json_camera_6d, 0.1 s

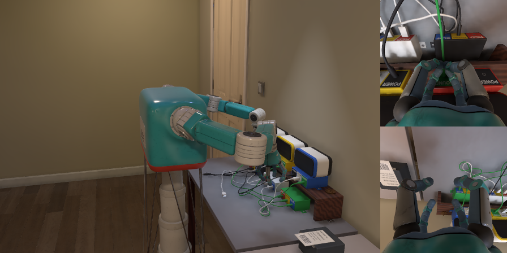R 328 210 1457, 16 93 32, 42 -36 83, 55, tips 0 -34 123, 34 0 123, 0 34 123, -34 0 123. L 391 143 2001, 16 94 31, -83 -4 56, 4, tips 0 6 120, 7 0 120, 0 -11 122, -12 0 122. Base. Camera 816, -1 -96 -27
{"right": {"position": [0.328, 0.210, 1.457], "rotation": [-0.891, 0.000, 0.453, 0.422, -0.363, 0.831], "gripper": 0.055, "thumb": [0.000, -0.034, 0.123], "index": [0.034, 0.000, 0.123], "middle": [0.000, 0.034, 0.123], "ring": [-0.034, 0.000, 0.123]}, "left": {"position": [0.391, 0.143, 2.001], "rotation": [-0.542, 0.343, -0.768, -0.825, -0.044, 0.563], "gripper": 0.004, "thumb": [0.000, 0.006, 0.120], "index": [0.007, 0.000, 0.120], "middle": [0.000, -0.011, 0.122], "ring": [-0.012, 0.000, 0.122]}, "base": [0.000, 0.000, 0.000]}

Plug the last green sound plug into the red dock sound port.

{"right": {"position": [0.331, 0.210, 1.458], "rotation": [-0.892, -0.003, 0.452, 0.423, -0.361, 0.831], "gripper": 0.055, "thumb": [0.000, -0.035, 0.123], "index": [0.034, 0.000, 0.123], "middle": [0.000, 0.035, 0.123], "ring": [-0.034, 0.000, 0.123]}, "left": {"position": [0.406, 0.139, 2.004], "rotation": [-0.543, 0.335, -0.770, -0.826, -0.047, 0.562], "gripper": 0.000, "thumb": [0.000, -0.015, 0.103], "index": [-0.024, 0.000, 0.092], "middle": [0.000, 0.022, 0.092], "ring": [0.022, 0.000, 0.093]}, "base": [0.000, 0.000, 0.000]}
